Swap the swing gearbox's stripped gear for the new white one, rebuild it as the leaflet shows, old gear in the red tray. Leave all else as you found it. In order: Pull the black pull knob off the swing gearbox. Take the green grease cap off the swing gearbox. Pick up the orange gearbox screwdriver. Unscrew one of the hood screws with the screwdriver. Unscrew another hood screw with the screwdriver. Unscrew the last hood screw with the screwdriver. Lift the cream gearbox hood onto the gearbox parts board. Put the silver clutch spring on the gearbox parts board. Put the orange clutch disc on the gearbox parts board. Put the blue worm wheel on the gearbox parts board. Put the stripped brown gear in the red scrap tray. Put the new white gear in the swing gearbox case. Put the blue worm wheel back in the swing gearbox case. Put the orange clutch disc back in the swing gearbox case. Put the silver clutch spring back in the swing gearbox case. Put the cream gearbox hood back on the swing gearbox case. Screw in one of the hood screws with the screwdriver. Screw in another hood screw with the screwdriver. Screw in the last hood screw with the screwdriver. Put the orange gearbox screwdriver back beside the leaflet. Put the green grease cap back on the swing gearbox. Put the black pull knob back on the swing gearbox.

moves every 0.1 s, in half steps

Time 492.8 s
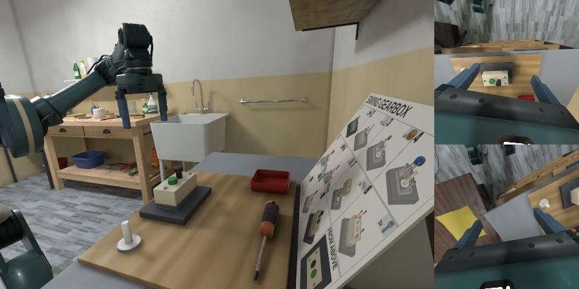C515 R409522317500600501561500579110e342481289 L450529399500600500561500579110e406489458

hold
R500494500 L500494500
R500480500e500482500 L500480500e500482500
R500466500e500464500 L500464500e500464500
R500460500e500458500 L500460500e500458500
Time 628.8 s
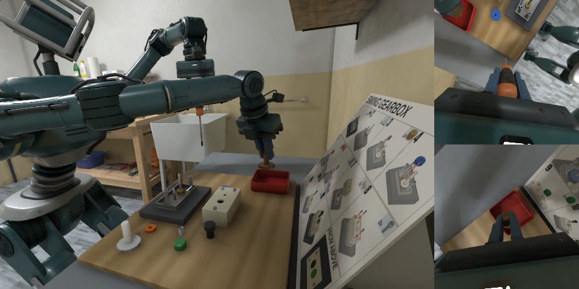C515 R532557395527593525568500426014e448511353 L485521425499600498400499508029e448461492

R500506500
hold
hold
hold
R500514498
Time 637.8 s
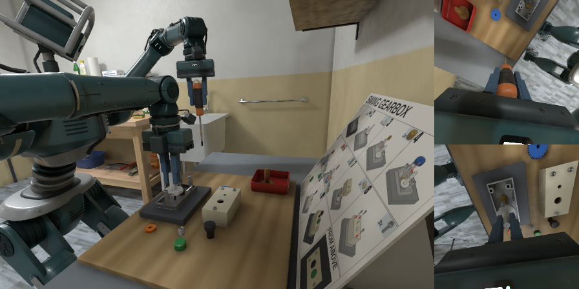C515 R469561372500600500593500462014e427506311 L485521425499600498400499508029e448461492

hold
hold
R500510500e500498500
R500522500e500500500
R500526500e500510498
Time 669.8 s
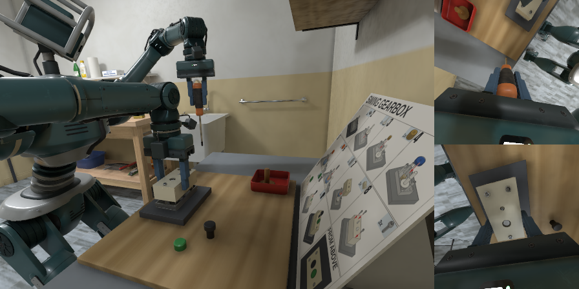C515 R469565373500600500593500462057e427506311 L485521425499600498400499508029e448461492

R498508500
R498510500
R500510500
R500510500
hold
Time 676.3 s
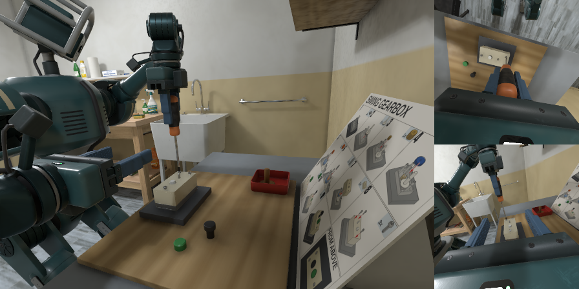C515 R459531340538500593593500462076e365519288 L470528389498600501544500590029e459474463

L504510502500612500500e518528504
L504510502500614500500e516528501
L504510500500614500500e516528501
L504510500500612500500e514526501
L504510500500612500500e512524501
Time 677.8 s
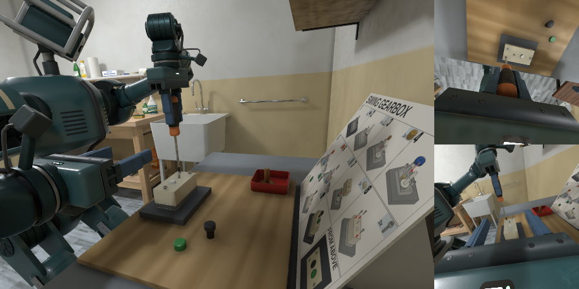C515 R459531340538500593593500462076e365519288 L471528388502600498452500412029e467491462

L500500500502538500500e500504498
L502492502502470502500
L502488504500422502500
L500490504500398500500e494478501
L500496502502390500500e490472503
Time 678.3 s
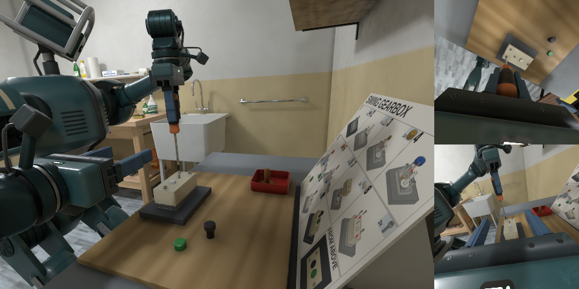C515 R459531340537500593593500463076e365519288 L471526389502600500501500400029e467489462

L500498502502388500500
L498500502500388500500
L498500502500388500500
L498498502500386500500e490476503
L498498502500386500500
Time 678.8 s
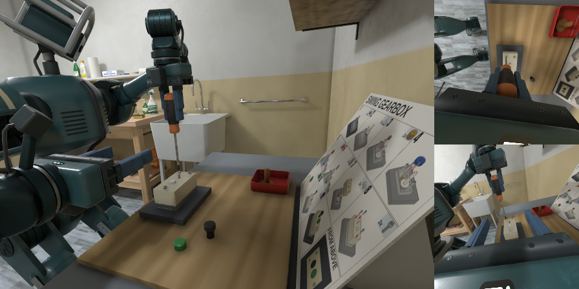C515 R459531340537500593593500463076e365519288 L471526389501600502589500454029e464484462

L498500502500388500500
L498502502500388500500e490480503
L496500500500388500500
L496498498498386500500e488476503
L498498498498386500500
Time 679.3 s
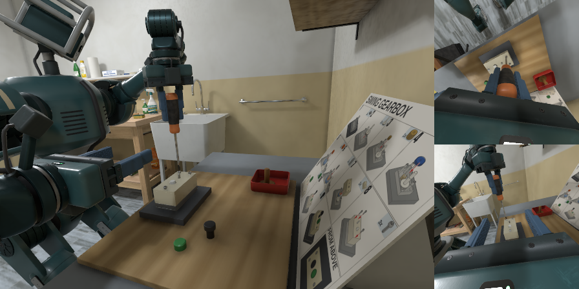C515 R459531340537500593593500463076e365519288 L470526389499600501583500556029e461478463

L498500500500386502500e486476503
L498500498500388502500
L498498496500388500500
L498500498500388500500e480472498
L498500498500386500500
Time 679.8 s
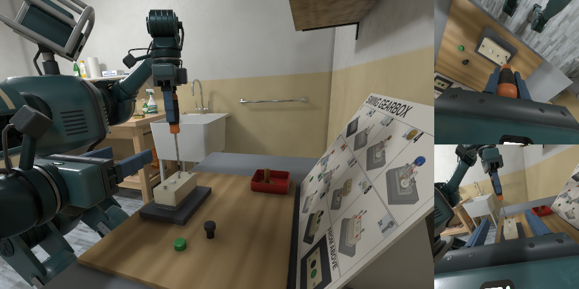C515 R459531340537500593593500463076e365519288 L470526389498600500489500599029e457471463

L500498498500388500500
L502500496498388500500e476472496
L502502496498388500500
L500504498500394500500e473474492
L502510500500422500500
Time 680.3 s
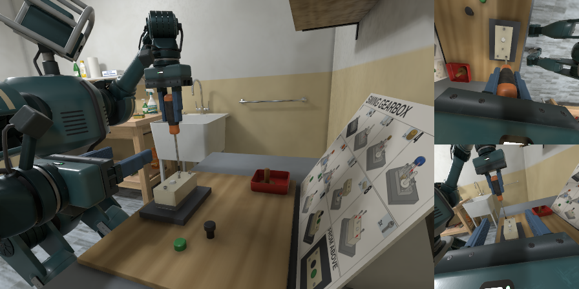C515 R459531340537500593593500463076e365519288 L470527388499600498410500543029e451464461

L502516500500454500500
L502512500500478500500
hold
hold
L500512500500550500500
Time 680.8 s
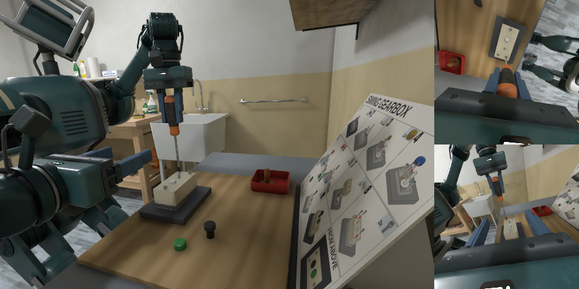C515 R458531340538500593593500462076e365519288 L470527388499600498406500533029e449463461

L498510502500596498500e526524506
L500510502500612500500e526526506
L500508502500614500500e528528506
L502508502500614500500e528532506
L502508504500614500500e526532506
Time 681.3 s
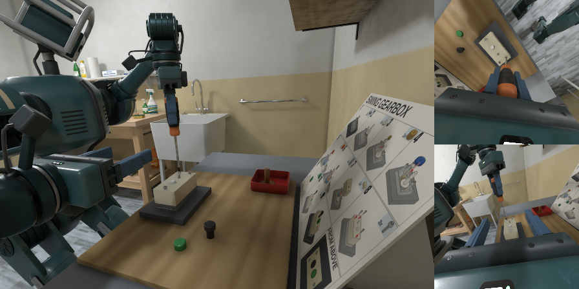C515 R459531340538500593593500462076e365519288 L470528389498600500481500598029e456470462

L502508504500614500500e522530506
L504508502500614498500e520528504
L504508502500614500500e520530502
L506508502500614500500e520530502
L506508502500614500500e518528502
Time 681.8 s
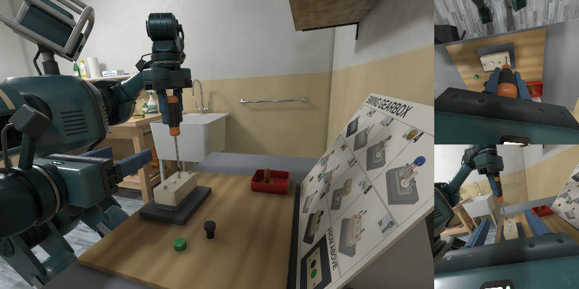C515 R459531340538500593593500462076e365519288 L470528389499600502577500564029e461477463

L504508500500614500500e516528501
L504508500500614500500e514526501
L504508500500614500500e512524501
L504508498498614500500e512524501
L504508498500614500500e512526499
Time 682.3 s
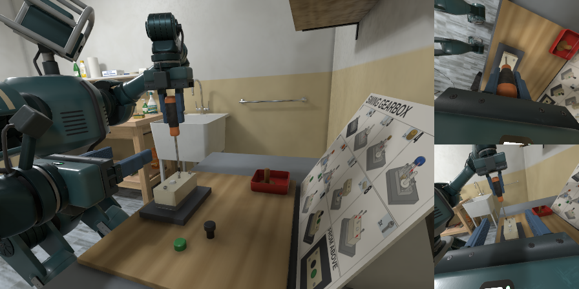C515 R459531340537500593593500463076e365519288 L471528390501600502593500464029e464482463

L504508496500614500500e512526499
L504508496500614500500e510522499
L502508496500614500500e510524501
L502508496500614500500e510524499
L500508498500614500500e508520501
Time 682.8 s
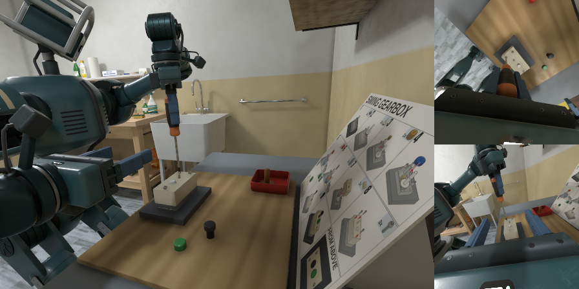C515 R459531340538500593593500462076e365519288 L471528389502600500513500401029e466488462

L500508498500614500500e508522501
L500508498500614500500e508524499
L500508498500602500500e508522497
L500500500500540500500e502506498
L502492500502470502500
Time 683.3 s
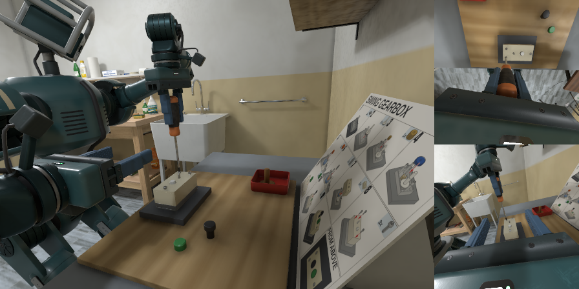C515 R459531340537500593593500463076e365519288 L471528388502600498448499414029e468491462

L502488502500422502500
L500490504500398500500e494480501
L500494504500390500500e492474503
L500498502500388500500
L500500502500386500500
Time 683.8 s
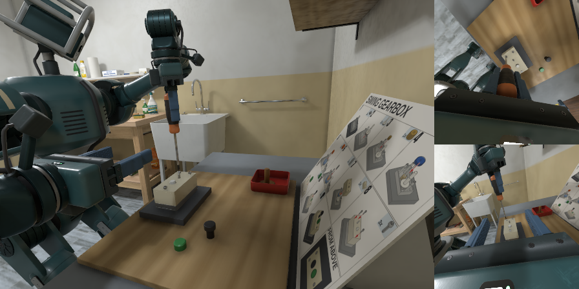C515 R459531340538500593593500462076e365519288 L471526389502600500543500409029e466487462

L500500502500386502500e492480501
L498498502500388502500
L498498504500388500500
L498500502500386500500e490478503
L496500500500386502500
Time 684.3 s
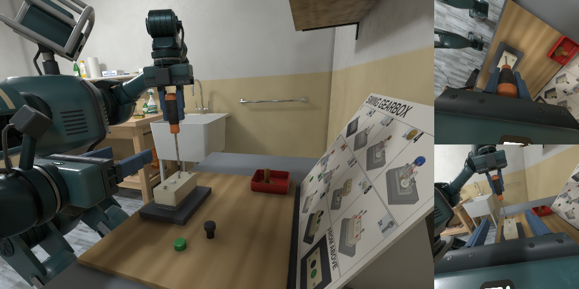C515 R459531340537500593593500463076e365519288 L471526390500600502600500495029e463481463

L496498500500388502500e486476501
L496500500500388500500
L498500498500388500500
L498500498500388500500e486476501
L498500498500388500500
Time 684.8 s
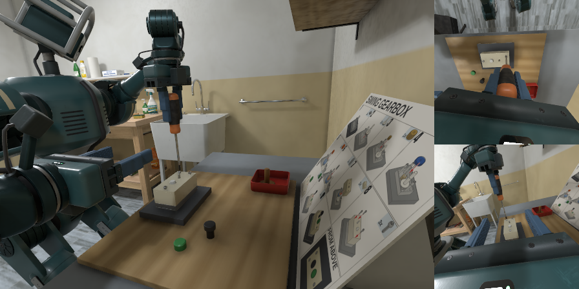C515 R459531340537500593593500463076e365519288 L470526389499600501552500585029e460475463

L496498498500388500500e482472500
L498498498500386502500
L500498498498388500500e480474498
L502500498500388500500
L500500496500388500500e474472494
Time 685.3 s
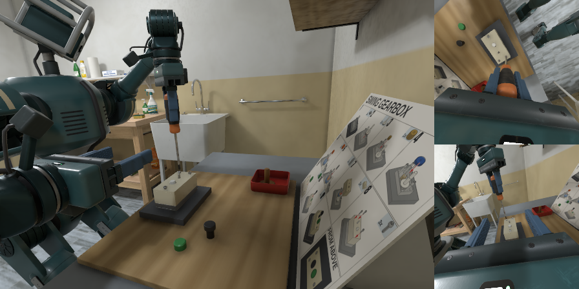C515 R459531340537500593593500463076e365519288 L470526388498600499449500586029e455468462

L502502496500386500500
L502504498500392500500e475474492
L502512500498422500500
L500516500498456500500
L500512500500480500500
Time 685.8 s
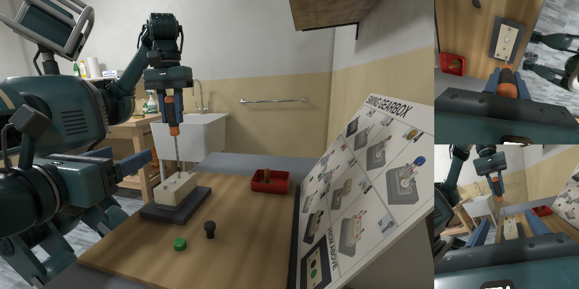C515 R458531340537500593593500463076e365519288 L470528388499600497405500530029e450463461

hold
hold
hold
L500510500500548500500
L500510502500596500500e523524508
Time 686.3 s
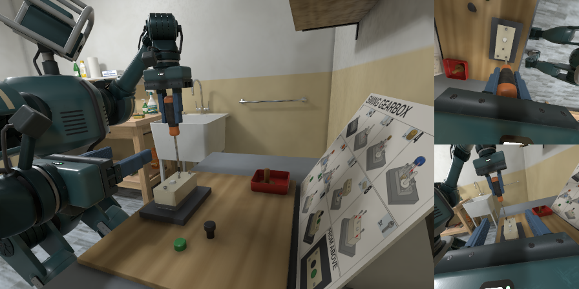C515 R458531340538500593593500462076e365519288 L470528388499600498414500551029e451464461

L500510502500612500500e525526508
L500508504500614498500e527530508
L500508504500614498500e528532506
L502508502500614500500e526532504
L504508502500614500500e524530502
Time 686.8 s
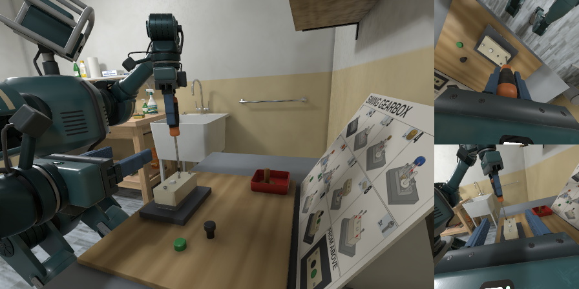C515 R459531340538500593593500462076e365519288 L469528389498600500503500600029e457471463

L504508502500614500500e522530504
L504508502500614500500e520530502
L504508502500614500500e520530502
L504508502500614500500e518528502
L506508501500612500500e516526501
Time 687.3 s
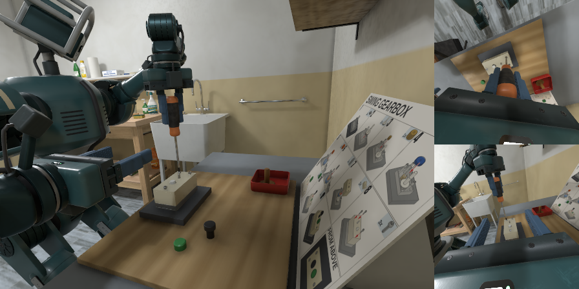C515 R459531340538500593593500462076e365519288 L470528390499600502589500546029e461478463

L506508501500612500500e514526499
L504508500500614500500e514526499
L504508498500614500500e512526499
L504508498500614500500e512526499
L504508498500614500500e510524499
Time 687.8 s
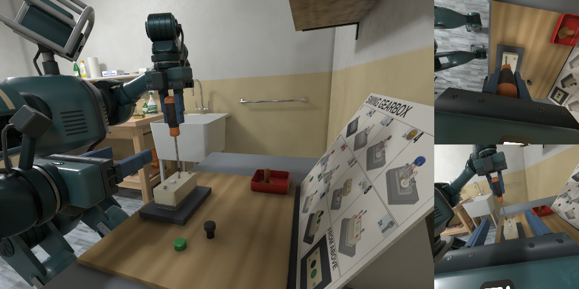C515 R459531340538500593593500462076e365519288 L471528389501600502583500445029e464484462

L502508498500614500500e510522499
L502508498500614500500e510522499
L502508496500614500500e510522499
L502508496500614500500e510526499
L500508498500614500500e508522499
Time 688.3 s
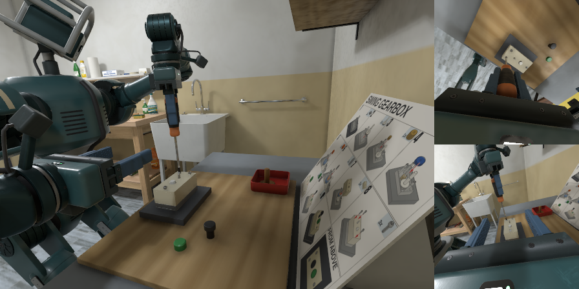C515 R459531340538500593593500462076e365519288 L471528389502600500492500400029e467489462

L500508498500614500500e508522499
L500506498502602500500e506518499
L500500500502538500500
L502492502500470502500
L502488504500424502500
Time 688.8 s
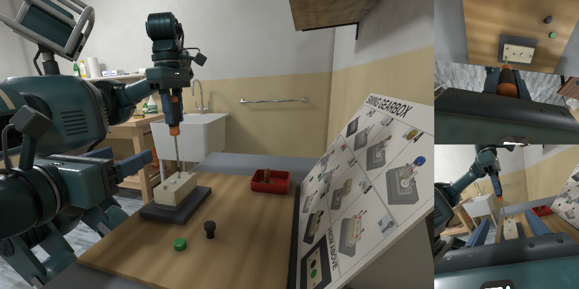C515 R459531340538500593593500462076e365519288 L471527388501600499461499408029e467491462

L500488504502398500500e490476499
L500494502502388500500e490474501
L500498502500386500500
L500500502500388500500
L500500502500388500500e490478503
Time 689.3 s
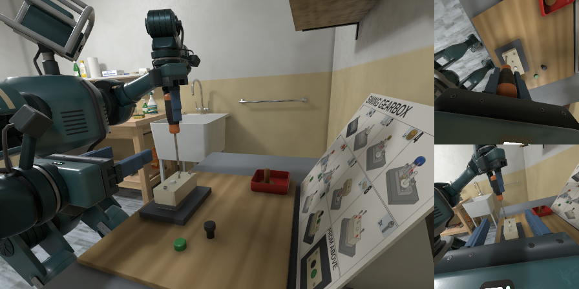C515 R459531340537500593593500463076e365519288 L471526389501600501561500421029e465486462

L498498502500388500500
L498498502500388500500
L498500502500386500500e490480503
L496500502500388502500
L496498500500388500500e490480505
